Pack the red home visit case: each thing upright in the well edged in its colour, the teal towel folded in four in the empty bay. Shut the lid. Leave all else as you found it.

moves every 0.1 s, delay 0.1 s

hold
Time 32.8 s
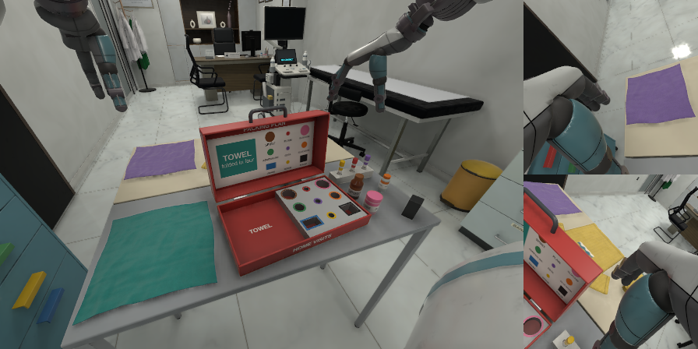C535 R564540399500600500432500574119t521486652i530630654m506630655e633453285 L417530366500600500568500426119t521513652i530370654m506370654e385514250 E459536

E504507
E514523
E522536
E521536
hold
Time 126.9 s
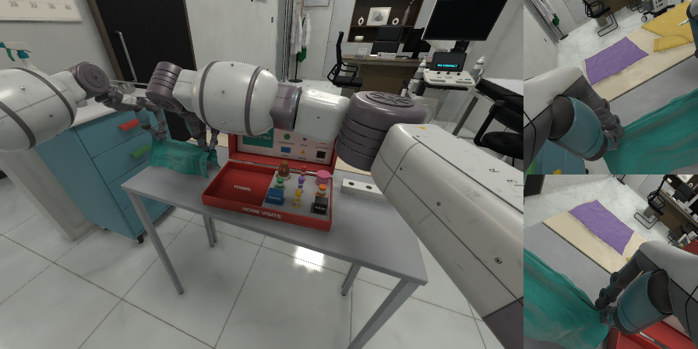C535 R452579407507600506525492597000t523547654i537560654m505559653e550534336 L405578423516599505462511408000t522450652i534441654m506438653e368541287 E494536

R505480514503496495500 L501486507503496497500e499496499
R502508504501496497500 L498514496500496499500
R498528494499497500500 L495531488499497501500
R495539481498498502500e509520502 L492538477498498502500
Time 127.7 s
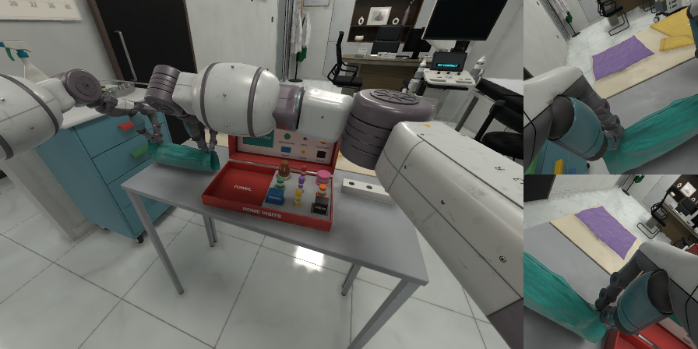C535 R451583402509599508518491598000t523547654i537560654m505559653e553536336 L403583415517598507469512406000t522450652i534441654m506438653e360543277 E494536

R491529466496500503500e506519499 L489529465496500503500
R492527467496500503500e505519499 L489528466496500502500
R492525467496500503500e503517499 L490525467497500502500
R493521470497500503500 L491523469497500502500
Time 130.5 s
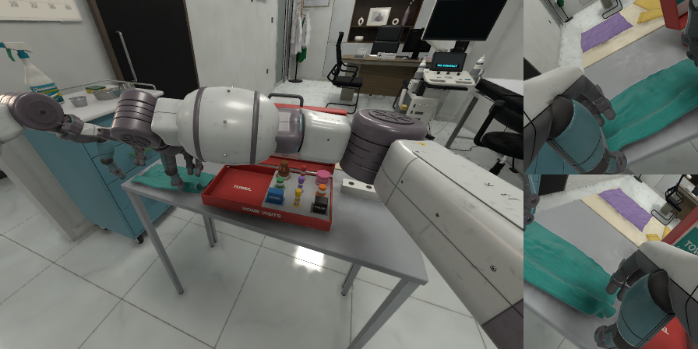C535 R443590371501600500518500598053t521521653i530594654m506594655e554543336 L395590384511599499469503405052t521478653i530406655m506406654e344542252 E494536

hold
R499500505500495500500 L503500500501505501500
R498500510500490500500 L506501499502510501500
R498501516501485500500 L509502499503515502500
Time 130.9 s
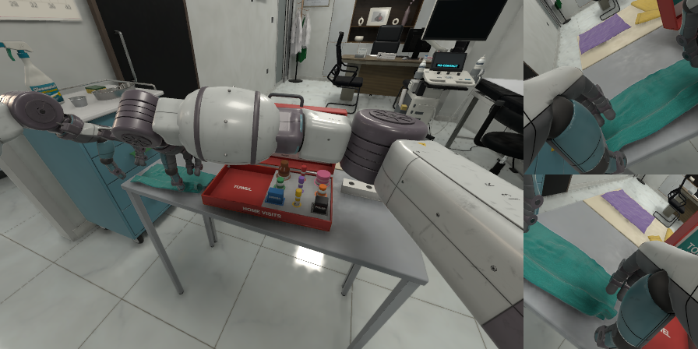C535 R443590372501600500514500599053t521521653i530594654m506594655e554543336 L395590384510599500465503406052t521478653i530406655m506406654e344542252 E494536

R497501519501482500500 L511502498504517502500
R497501521501480500500e513497500 L513501498504519502500
R497501521501480500500 L513501498504520502500
R497501521501480500500 L512502498504520502500
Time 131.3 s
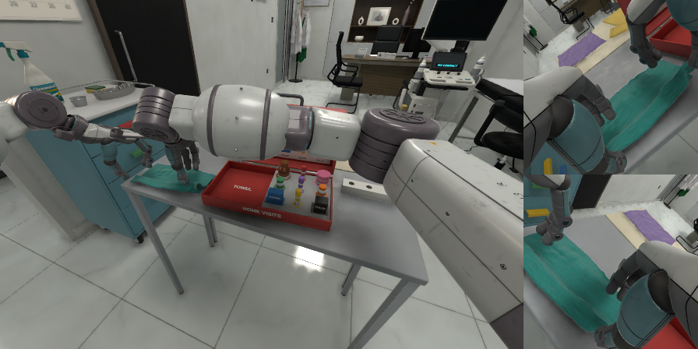C535 R442591380502600501489499599053t521521653i530594654m506594655e559543336 L400591383508600503443507418052t521478653i530406655m506406654e345544254 E494536

R497501521501480500500 L512503498504520502500
R496501521501479500500 L512501498504520502500e506503511
R496501520501479500500 L512502498503520502500
R495501518501480500500 L512501498503520502500
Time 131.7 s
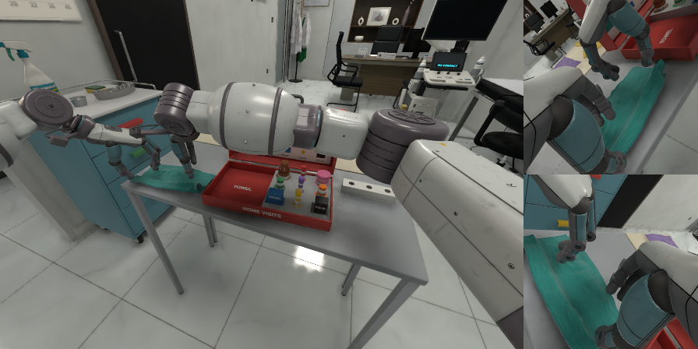C535 R440591388502600503461498592053t521521653i530594654m506594655e563543336 L405591382506600507422509437052t521478653i530406655m506406654e347547257 E494536

R494501517501480500500e501501500 L512502498503520502500
R491502515501480500500e499501500 L512501498504520502500
R490502513501480500500e496502500 L511501498504520502500
R489502510500480500500 L510502498504519502500
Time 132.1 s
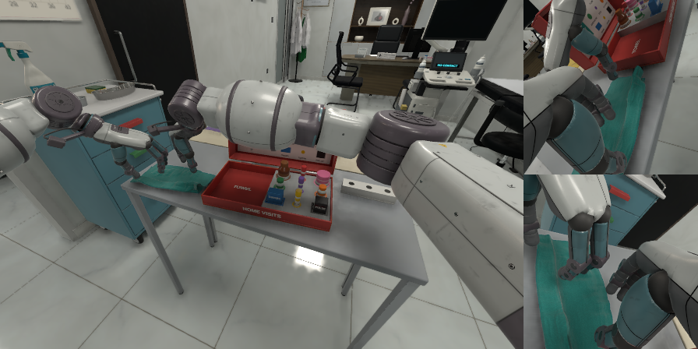C535 R437592394502600504440498580053t521521653i530594654m506594655e563544336 L409592382505599510409509459052t521478653i530406655m506406654e350549262 E494536

R488501509500479500500 L511501498504519502500
R487502509501479500500 L511502498503520502500
R487502509501480500500 L511501499503520502500
R487501509501480500500 L511501499504520503500e511499515
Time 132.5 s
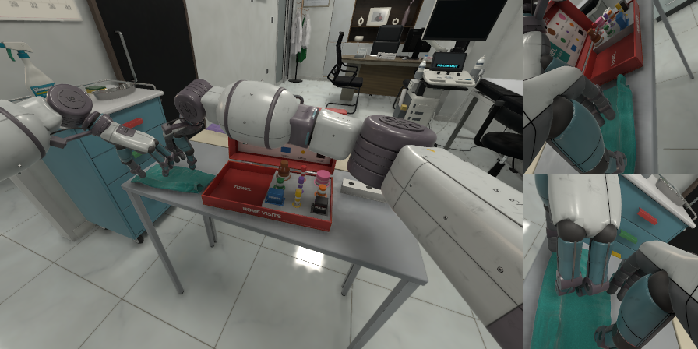C535 R432593398502600506418498557053t521521653i530594654m506594655e559546336 L414593381506599515401508489052t521478653i530406655m506406654e354551268 E494536

R488502508501480499500 L511502498504520503500e510498513
R487505507501480499500 L511503498504519502500e510499513
R488509507501482499500 L509508498503518502500
R492519506500488500500 L506518499502512502500
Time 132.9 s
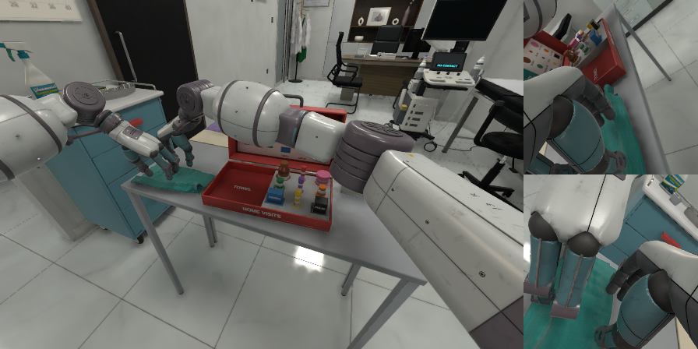C535 R426594401501600507405499532053t521521653i530594654m506594655e551549336 L418594381507598519401504517052t521478653i530406655m506406654e358551274 E494536

R496527503500494500500 L503528500501506501500
R500527501 L501526500
R500517499e502507499 L500517500
R500507499e502500500 L500507500
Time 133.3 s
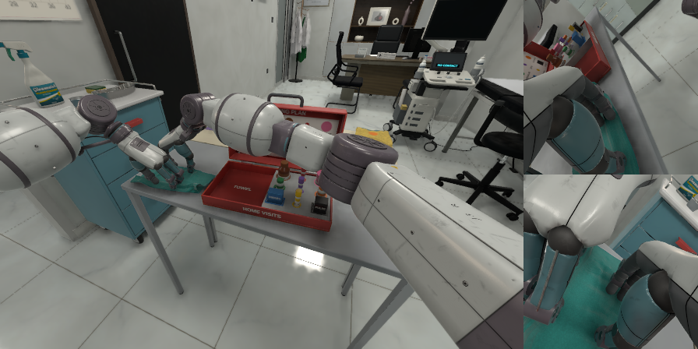C535 R425603402501600507403499524053t521521653i530594654m506594655e546555334 L420603381508598520403503525052t521478653i530406655m506406654e360555275 E494536

hold
hold
hold
R500504500t501504500i500497500m500496499 L499503501t501497500i500504500m500503500
R500504499t501506500i500496500m500494500 Lt500495500i500505500m500505500
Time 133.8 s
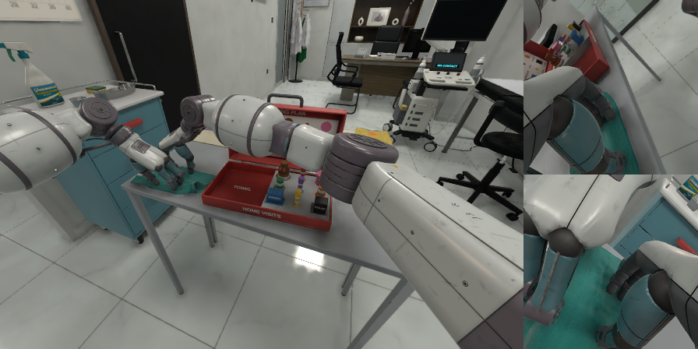C535 R425603402501600507403499524052t521522653i530594654m506594655e546554335 L419604381508598520403503525052t521478653i530406655m506406654e360556276 E494536

L500503502
Rt501505500i500496500m500495500 Lt500496500i500506500m500505500
Rt501504500i500496500m500495500 Lt500496500i500506500m500505500
Rm500495500 Li500506500m500505500
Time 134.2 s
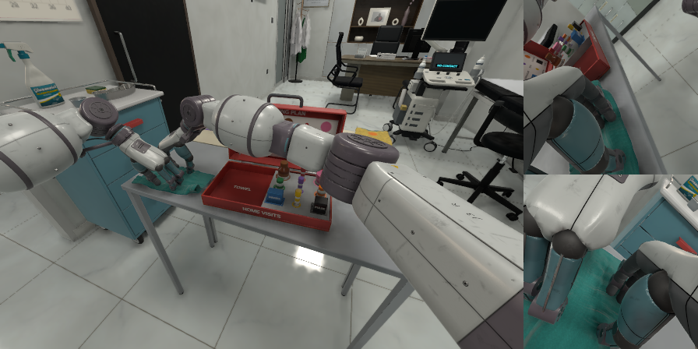C535 R425603402501600507403499524043t521526653i530591654m506588655e546554335 L419604381508598520403503525044t521475653i529409655m506411654e360556276 E494536

Rt500504500i500496500m500495500 Lt500496500i500506500m500505500
Rt500504500i500496500m500495500 Lt500496500i500507500m500505500
Rt500505500i500496500m500495500 Lt500496500i500507499m500505500
Rt501505500i500496500m500495500 Lt500496500i501508499m500505500
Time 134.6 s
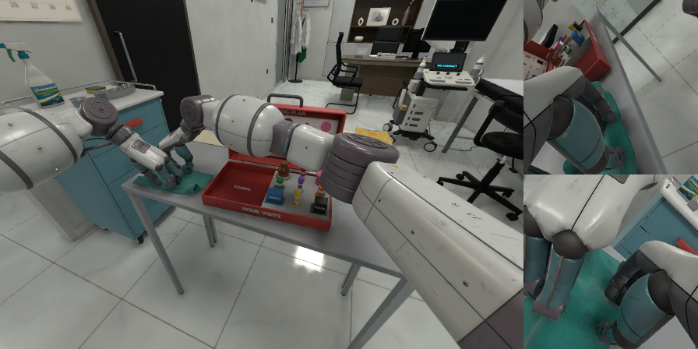C535 R425603402501600507403499524035t521529653i530586654m506582655e546554335 L420604381508598520403503525035t521471653i529414655m506417654e360556276 E494536

Rt501505500i500496500m500495500 Lt500496500i501507499m500505500
Rt501505500i500496500m500495500 Lt500495500m500505500
Rt500505500i500496500m500495500 Lt500495500i500505500m500505500
Rt500505500i500496500m500495500 Lt500495500m500505500
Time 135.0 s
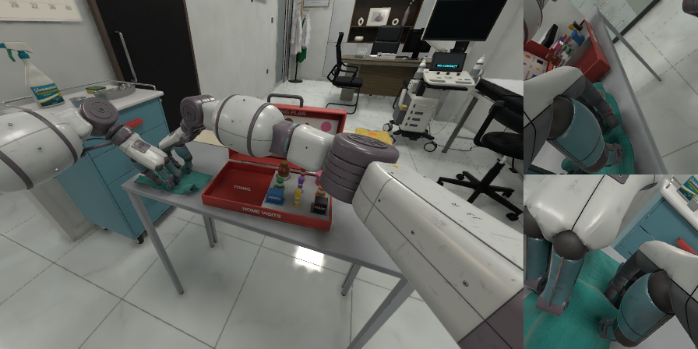C535 R425603402501600507403499524027t521532653i530582654m506577655e546554335 L420604381508598520403503525025t521467653i530421654m506423654e360556276 E494536

Rt500505500i500496500m500495500 Lt500495500i500505500m500505500
Rt501506500i500496500m500494500 Lt500495500i500506500m500505500
Rt501506500i500496500m500494500 Lt500495500i500506500m500505500
Rt501506499i500496500m500494499 Lt500495500i500506500m500505500
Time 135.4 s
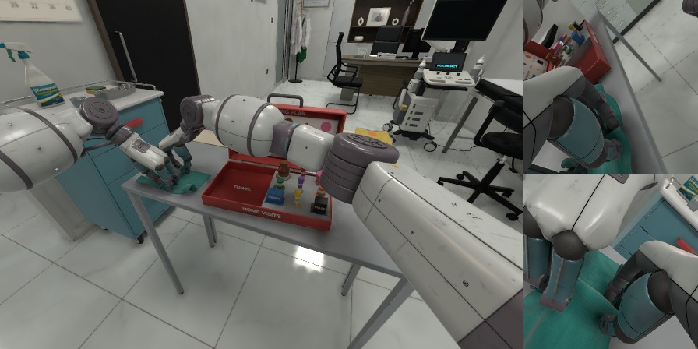C535 R425603402501600507403499524016t521538654i530577654m506570655e546554335 L420604381508598520403503525014t521461653i530424655m506429655e360556276 E494536

Rt500506499i500495500m500494499 Lt500495500i500507499m500505500
Rt500506500i500495500m500495500 Lt500494500i500508499m500506500
Ri500494500m500496500 Lt500494499i500508499m500506499
Rt500505500i500501500 Lt500493499i500507499m500505499
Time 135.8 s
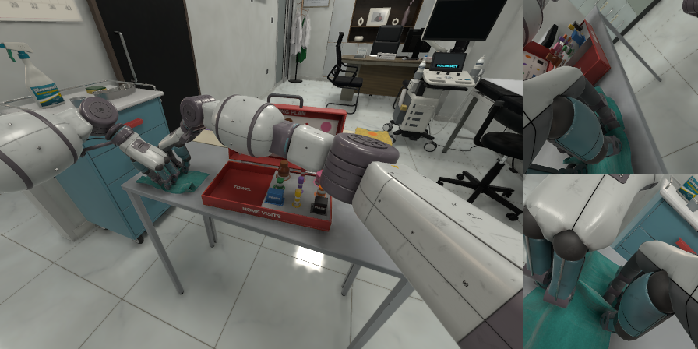C535 R425603402500600507403499524005t521543653i529574655m506563655e546555335 L420603381508598520403503525004t521457654i530430655m506434655e360556276 E494536

Rt500507499 Lt501497499i500508499
Rt500507499 Lt501492498i500506498
R500505501t501511497i500492498m500496498 Lt502481494i499512495m501507496
Rt502519493i500485496m500492496 Lt503472490i499518492m501510495
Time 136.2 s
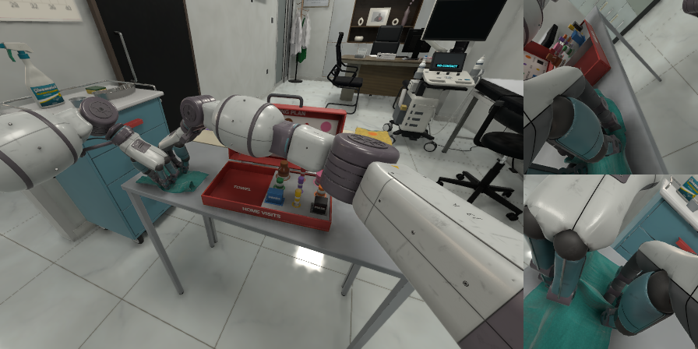C535 R425603402500600507403499524002t521546654i529574655m506563655e546555335 L420603381508598520403503525002t521457654i530434656m505437655e360556276 E494536

Rt503527489i500480493m501489494 Lt504468488i499517492m501512494
Ri499482493
Rt503527489
R500504501 L498503500
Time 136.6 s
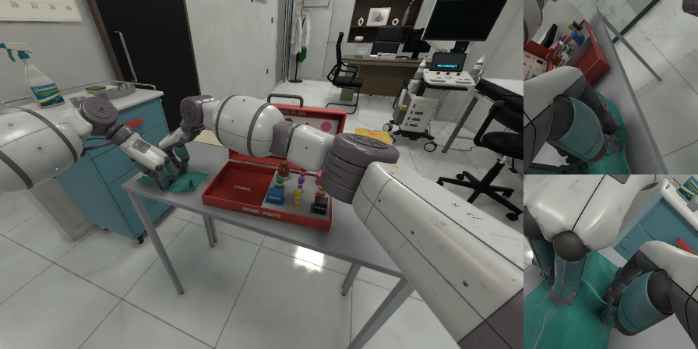C535 R425603402500600507403499524000t521547654i530569654m506564656e546555335 L420603382508598520403503525000t521456654i531436655m504438655e360556276 E494536

R501500501 L498499500
R501493501 L499493500
R501483501 L499483500e499489502
R501475501 L500476500
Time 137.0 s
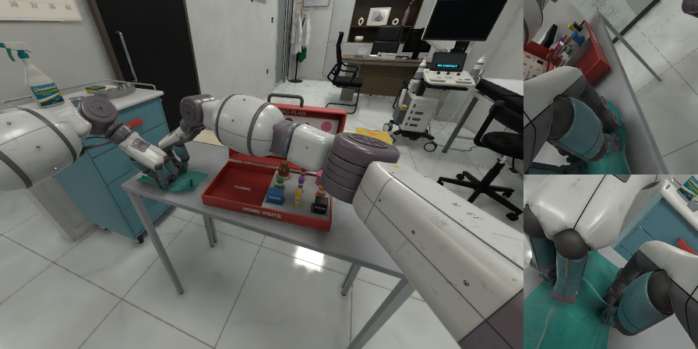C535 R425603401501600507403499524000t521547653i528569654m506564656e546554335 L420602381508598520403503525000t521455654i531436655m504438655e360555276 E494536

R501480501 L500480499
L500492499
R500501501
Ri501484494 Lt503473490i498516493m503509495
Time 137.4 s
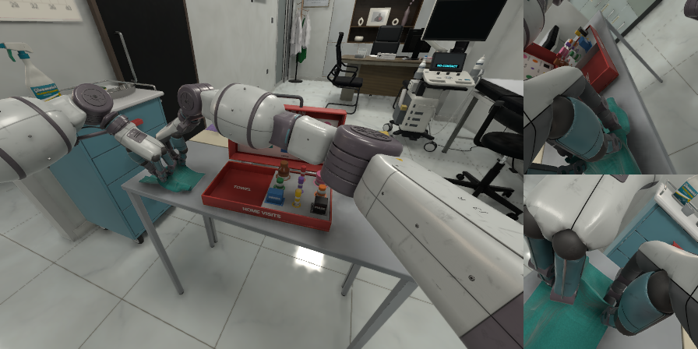C535 R425595402501600507403499524000t521547653i528569654m506564656e546551335 L420595381508598520403502525000t521455654i531436655m504438655e360552276 E494536

Lt502476492i498514494m503508496
Lt503474490i498516493m502509495
Lt502479493i499513495m501508496
Lt502484496i499509497m500507497
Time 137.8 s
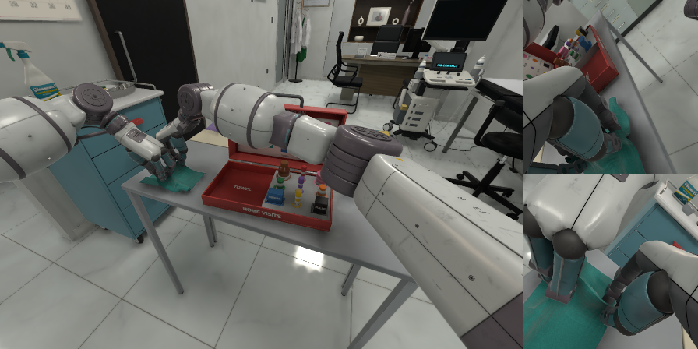C535 R425596402501600507403499524000t523547653i531568654m506564656e546551335 L419596381508598520403503525000t521455654i530435655m506437656e360552276 E494536

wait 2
Lt502484495i500511496
R501498500 L501498500i500511496
R505488501 L504488500
R509475502 L509475501
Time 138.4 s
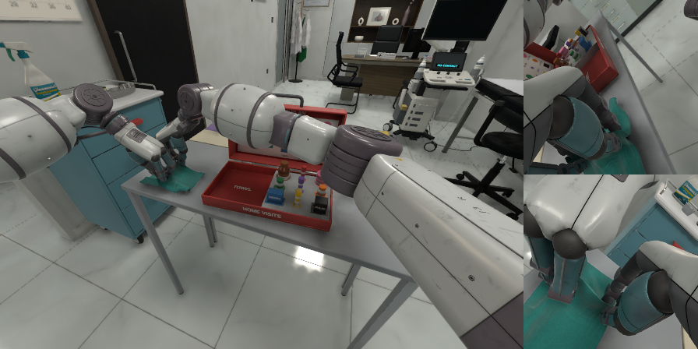C535 R425595402501600507403499524000t523547653i531568654m506564656e546551335 L420595381508598520403503525000t521454654i530435656m505437656e360552276 E494536

R515460504e511478502 L515460501e504483508
R520452503e515474502 L521453501e507479511
R530455500499500498500e523475502 L530456498499500499500e509483510
R540466497499500497500e531482501 L539468494498500497500t502481494i499513495m501508496e508491509
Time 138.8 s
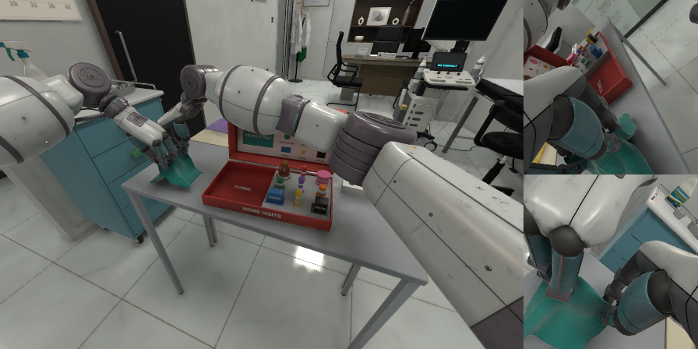C535 R430582403501600507403499524000t523547653i531568654m506564656e551543336 L425582382508598520403502525000t521455654i530435656m505437656e362546279 E494536

R548485493498500495500e539490500 L547487490498500495500t502482494i499512496e507500507
R552501489498500493500e543496498 L551501487498500493500t502480493i499513495e505509504
R554511486497500492500e543500496 L553512484498500492500t502477492i498515494m502509495e505516504
R553513486497500492500e541501495 L551514485497500491500t503474491i498516494m502510495e505518503
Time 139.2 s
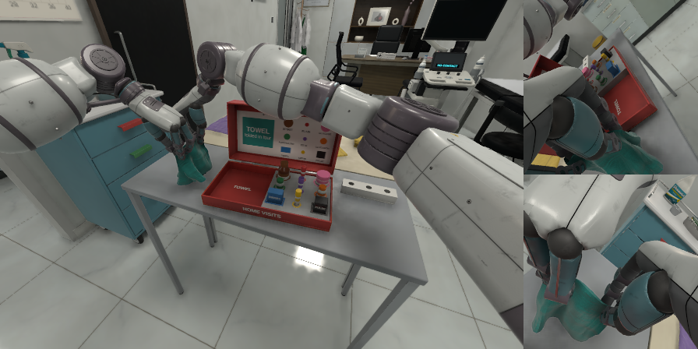C535 R448574400507600506403505524000t523547653i531568654m506564656e565538336 L443574379513597518403508525000t521455654i531436655m504437656e364545283 E494536

R550514487497500491500e536501494 L548516486497500491500t503471489i498518492m502511494e506519504
R547518487497500490500e531501494 L546518486497500490500t504469488i499520492e506521503
R544520488496500490500e527501494 L543520487498500490500e506523502
R542521489496500491500e525501494 L540521488498500490500e507524502
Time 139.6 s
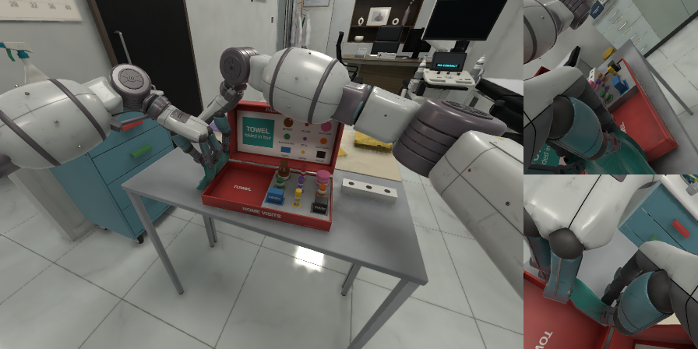C535 R468579395518598504404517524000t523547653i531568654m506564655e580539334 L463580374524596515405520524000t520455654i527436655m505437656e367552285 E494536

R539522490497500492500 L538523488498500491500i503519492m501511494e507524502
R537524490498500493500 L536525489498500493500e508523502
R533526491498500495500 L533527490498500495500e508521502
R530527492498500496500 L529527491e508518502
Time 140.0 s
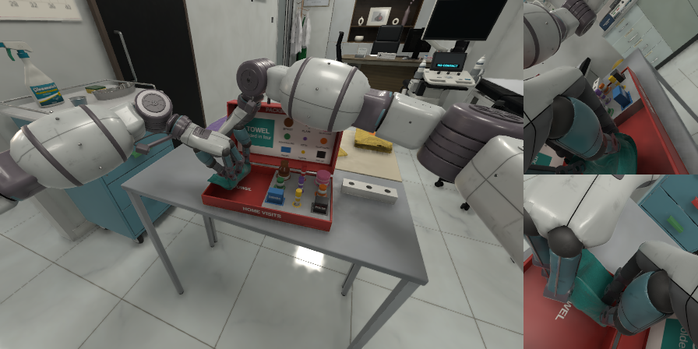C535 R485587391529596501407528524000t523547653i531568654m506563655e591540332 L479588370535593513408531524000t519456654i525437654m505438656e370560286 E494536

R526526493 L524525492499500498500e507516501
R521521494 L520521493500500498500e506513501
R512512497 L511513496
R505506499 L504507498
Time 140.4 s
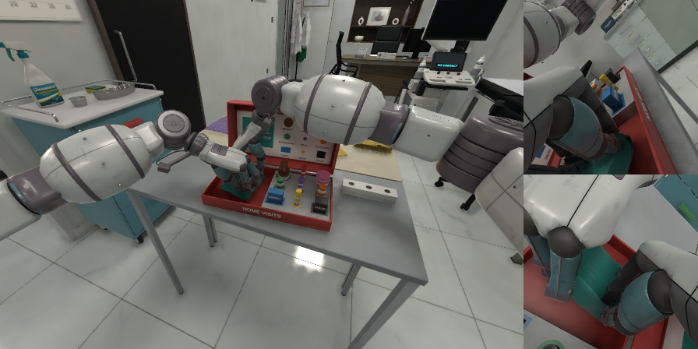C535 R494596389532595499408531523000t523547653i531568654m506563655e600544329 L489596367538592511409534523000t519456654i526437654m505438656e374566287 E494536

hold
hold
hold
R501500501t501523491i498487495m500491496 L500501500t505471489i503515494m502508495
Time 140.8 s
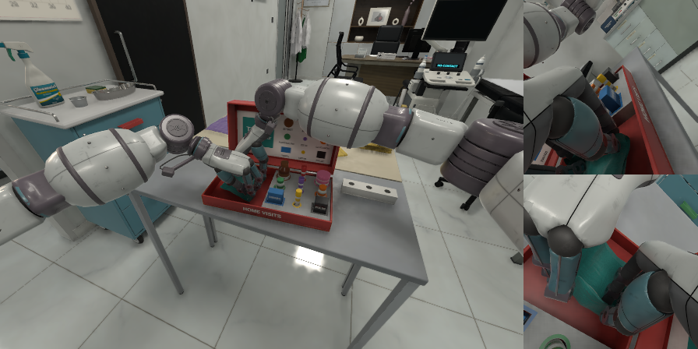C535 R497598388532595499408531523000t523547653i531568654m506563655e601545329 L491598367538592512409535524000t519456654i526437654m505438656e374567287 E494536

R500499501t500509496i499497498m500502498 L499500500t504486494i503501499m501497497
R501499501t499493499i499509500m500514500 L500500500t503503498i502487500m501487498
R501498500t499488500i500512500m501519500 L500499499t501511499i501489498m500483499
R502498500t498485501i500513501m500517500 L502498499t501513500i502483499m500484500
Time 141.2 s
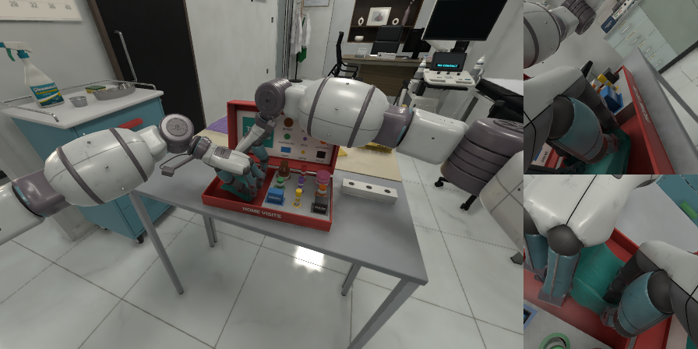C535 R497598388532595499408531523005t523546652i530572654m506571654e601545328 L491598366538592512409535523004t521454652i529431655m506430654e374567287 E494536

R503497499t499491501i500507501m500508500 L503497499t500510501i501489500m500491501
R503498499i500502500m500501499 L504498499t500503500i501494501m500498500
R503498499m500499500 L504498499
R503498499 L504498499t500499500i500501500m500501500
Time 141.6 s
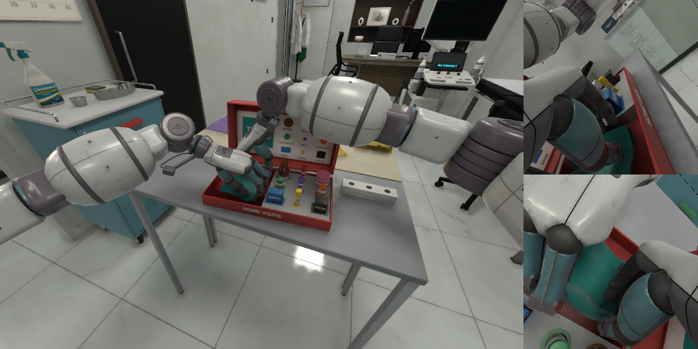C535 R498597388532595499408531523027t521534653i530582655m506582654e602544328 L492597366538592512409535523028t521466653i530418654m506418654e374567288 E494536

R504496499m500499500 L503496499
R502487499 L501485500
R501476499 L499472500500499500500e497485502
R505464497500501500500 L496458500499496501500e494474502
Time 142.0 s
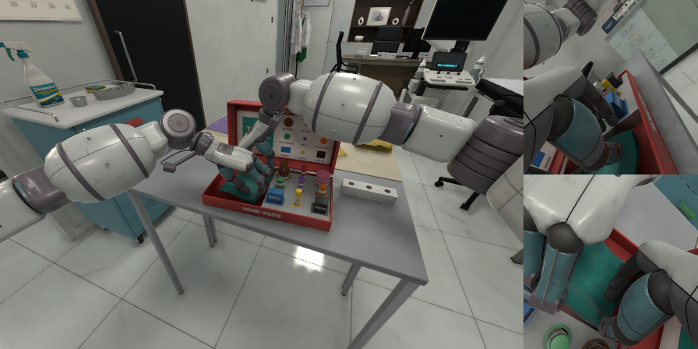C535 R499593388532595499408531523027t521534653i530581654m506581654e603543327 L493593366538592512409535523026t521465653i530419654m506419654e375566288 E494536

R514461492500503501500 L492451499498492502500e490469499
R528466486501505502500 L490449498496487503500e486466495
R541478481501506503500 L490454496495484504500e484466491
R548485478501506504500 L492458498495482504500e486463492
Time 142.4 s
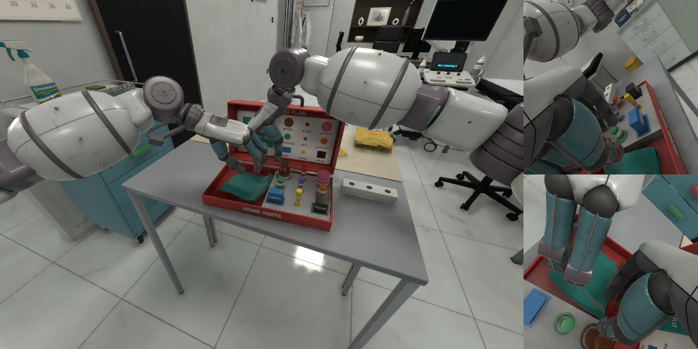C535 R507579384530595499408529528027t521534653i530581654m506581654e609537325 L490574366534593513406533510026t521465653i530419654m506419654e371554288 E494536

R549486478501506504500 L494460502495481505500e490461494
R548487477501506504500 L499462508494480505500e498461500
R548485478501507504500 L504463515494480504500e506461506
R548486478500507504500 L512467523495481504500e515462513
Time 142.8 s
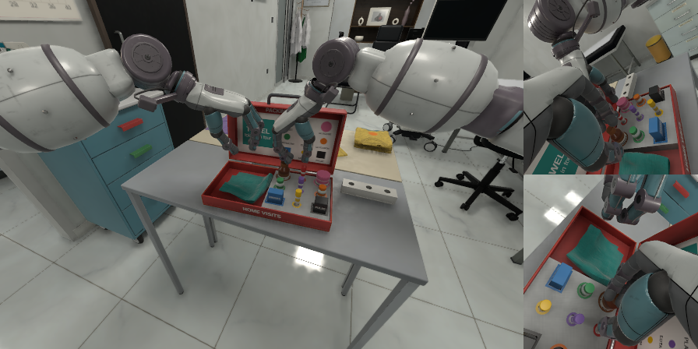C535 R526574376524597499410523536027t521534653i530581654m506581654e629537314 L488559367524596513405526482026t521465653i530419654m506419654e367539286 E494536

R548486478500507504500 L519470530495481505500e524463519
R547486476500507504500 L526472537495481505500e535461525
R545486472501508504500 L530474541495481505500e542461527
R542485468501509505500 L532474543495481505500e548462527
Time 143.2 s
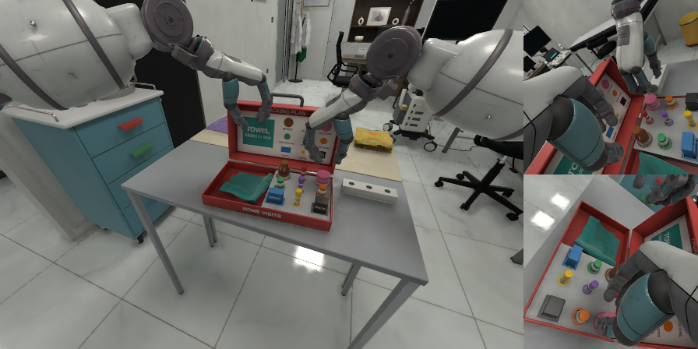C535 R545568366518598498412517545027t521534653i530581654m506581654e647536298 L495547380515598510412518456026t521465653i530419654m506419654e376524293 E494536

R540486464501510506500 L533475544496481505500e553462526
R536485462502511507500 L532475545496480505500
R533486459502511507500 L532476545496480505500
R530485458502511507500 L532475544496481505500
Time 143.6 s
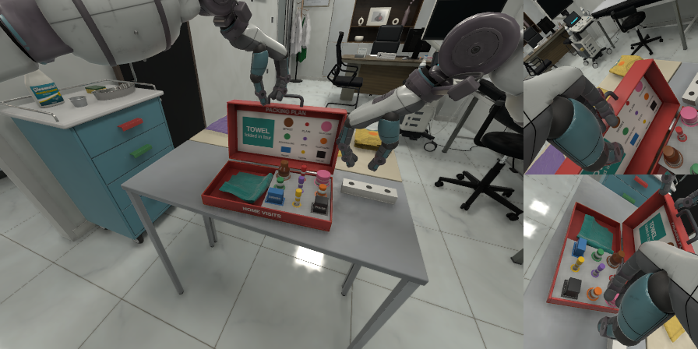C535 R560562352510600498419509558027t521534653i530581654m506581654e662536276 L506536398507600505426508433026t521465653i530419654m506419654e396509304 E494536

R528487459501511506500 L530480541496482505500e566473516
R522490466501509505500 L522496530498487504500e548485511
R516493476501506504500 L513510518499492503500e527496506
R507496488500503502500 L504515509e508503502
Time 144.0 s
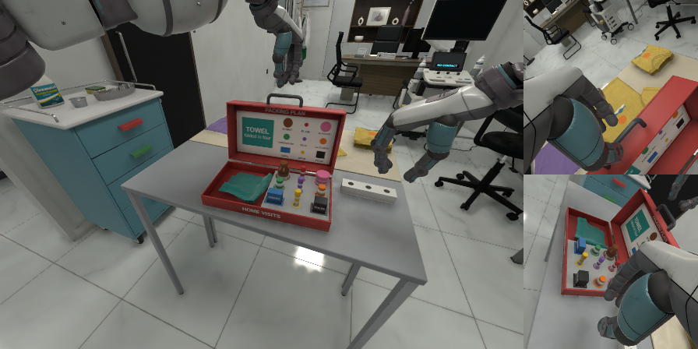C535 R570558338501600500427501568027t521534653i530581654m506581654e672535253 L516531412500600500442500419026t521465653i530419654m506419654e420499312 E494536

R501498496 L500507504501499500500
hold
hold
hold
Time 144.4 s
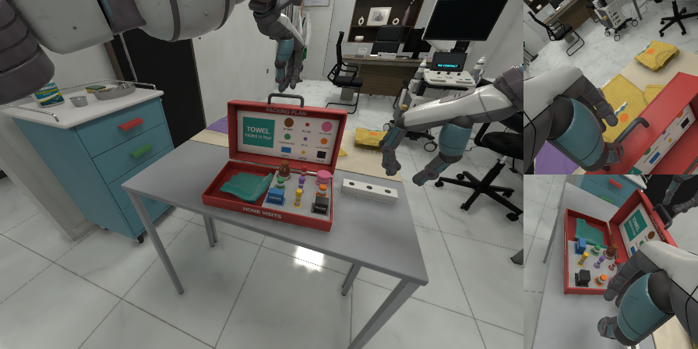C535 R572557336500600500428500570027t521534653i530581654m506581654e675535247 L517534413500600500444500417026t521465653i530419654m506419654e423500312 E494536

hold
L500506500t500499500i500501500m500502500
L499511500t500496500i500504500m500505500
L500515500
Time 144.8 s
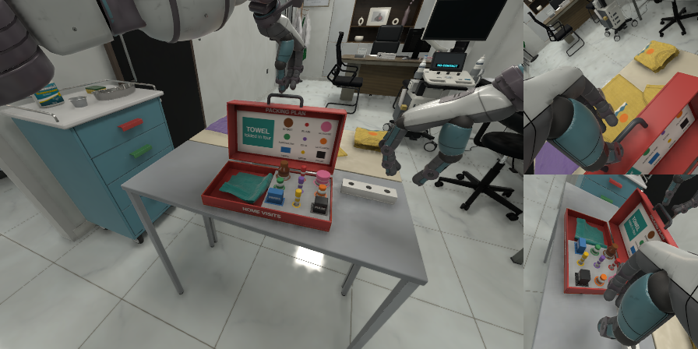C535 R572557336500600500428500570027t521534653i530581654m506581654e674535248 L517535413500600500444500417025t521465653i530419654m506420654e422500312 E494536

L500514501t500496500i500504500m500505500
L501514500t500496500i500504500m500505500
L500511500t500496500i500504500m500505500
L500507499t500496500i500499500m500505500
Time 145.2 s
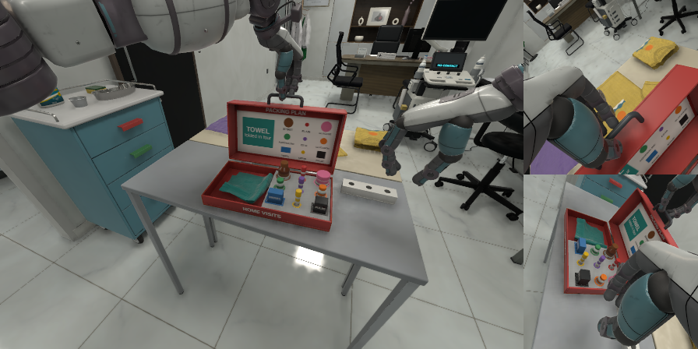C535 R572557336500600500428500570027t521534653i530581654m506581654e674535248 L517541413500600500444500417015t521460653i530423655m506426654e421503313 E494536

Lt500496500m500505500
Lt500496500m500505500
L499499498t500496500m500505500
L496497487502500498500t500496500m500501500
